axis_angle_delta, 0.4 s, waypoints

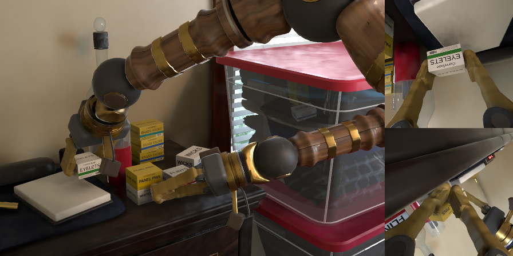R 586 318 23, 52 79 -31, -47 57 67, 0. L 677 415 74, 64 5 -77, -9 100 -1, 44. Camera -32 659 368, 79 -53 -31, -55 -83 0

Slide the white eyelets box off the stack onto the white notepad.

right position: -0.1 0.0 0.0; rotation: 0.70 -0.20 0.69 0.1; gripper: 0.1
left position: 3.1 5.2 -0.9; rotation: 0.07 -0.01 1.00 6.3; gripper: 4.3
